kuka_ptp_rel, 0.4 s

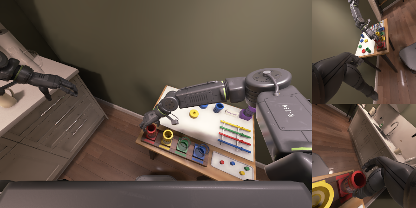R joints 81 24 -116 101 103 -31 -43, 380 27 987, -1 0 -100, -27 96 0, 61, tips 12 2 105, 20 75 106, 5 75 105, -8 34 49, -18 35 43. L joints -48 98 40 95 130 -68 -74, 437 392 1168, 0 1 -100, -26 97 1, 81, tips 13 10 103, 18 -89 104, 3 -90 105, -11 -90 102, -24 -88 86. Torso joints 901. Base. Head 0 55. Camera 126 2 1560, 57 0 -82, 0 -100 0

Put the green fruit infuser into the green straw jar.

R: PTP_REL {A1 -5.06, A2 -1.46, A3 7.22, A4 -16.39, A5 10.41, A6 -9.51, A7 -17.64}
R: GRIP(66.7)
R: SET_ring({ring_x 0.0, ring_y -0.2, ring_z 4.0})
R: SET_little({little_x 0.9, little_y -1.5, little_z 3.8})
L: PTP_REL {A1 -0.09, A2 0.13, A3 -0.01, A4 -0.16, A5 0.14, A6 0.02, A7 -0.11}
